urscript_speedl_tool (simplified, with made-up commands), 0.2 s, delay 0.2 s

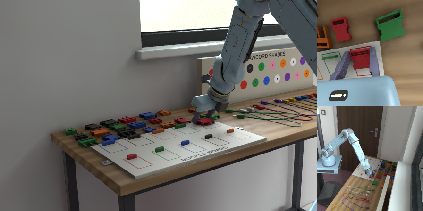R 148 335 1189, -28 86 42, 83 0 55, 46. Base. Camera 1160, -1 24 97, 100 3 0

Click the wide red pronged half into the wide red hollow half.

speedl(in_tool([0.000, 0.000, 0.000, 0.00, 0.00, 0.00]), a=5)
rq_move(38)
set_base([0.000, 0.000, 0.00])
